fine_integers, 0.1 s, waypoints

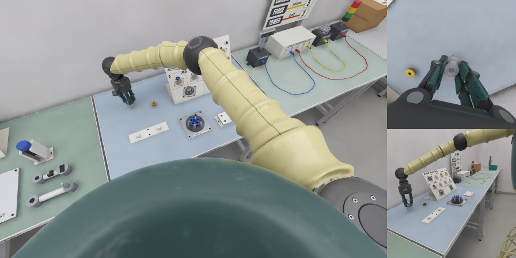R 840 220 75, 0 -1 -100, 62 79 -1, 29. Base. Head -12 60. Camera 117 -13 850, 50 -10 -86, -21 -98 0
83956,22008,7489,10198,29640,-125,2878,0,0,0,-2074,10385

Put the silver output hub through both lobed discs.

82991,20152,9417,10200,29694,-137,2000,-1,0,0,-2206,10338
